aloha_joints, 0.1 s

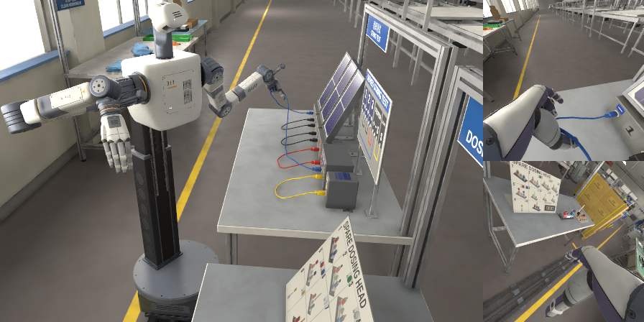R joints 107 104 -83 139 73 -89 57, 364 -422 325, 0 0 -100, 91 -42 0, 96, tips 15 -12 123, 21 106 124, 4 106 125, -13 107 122, -28 104 102. L joints -28 32 91 89 16 -73 67, 25 859 157, 42 35 -84, 67 -74 3, 52, tips 15 -1 124, 15 -91 125, 6 -43 74, -10 -40 66, -21 -39 59. Torso joints 780. Base. Camera 1333 -987 863, -59 67 -45, 75 66 0
[-0.487, 0.553, 1.582, 1.558, 0.277, -1.281, 1.176, 0.54, 0.015, -0.001, 0.124, 0.015, -0.091, 0.125, 0.006, -0.043, 0.074, -0.010, -0.040, 0.066, -0.021, -0.039, 0.059, 1.871, 1.810, -1.451, 2.422, 1.282, -1.556, 0.998, 1.00, 0.015, -0.012, 0.123, 0.021, 0.106, 0.124, 0.004, 0.106, 0.125, -0.013, 0.107, 0.122, -0.028, 0.104, 0.102, 0.780, 0.000, 0.000, 0.000]

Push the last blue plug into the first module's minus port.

[-0.525, 0.600, 1.549, 1.488, 0.299, -1.381, 1.124, 0.54, 0.015, 0.000, 0.124, 0.015, -0.091, 0.125, 0.006, -0.043, 0.074, -0.010, -0.040, 0.066, -0.021, -0.039, 0.059, 1.870, 1.809, -1.451, 2.422, 1.282, -1.556, 0.998, 1.00, 0.015, -0.012, 0.123, 0.021, 0.106, 0.124, 0.004, 0.106, 0.125, -0.013, 0.107, 0.122, -0.028, 0.104, 0.102, 0.780, 0.000, 0.000, 0.000]
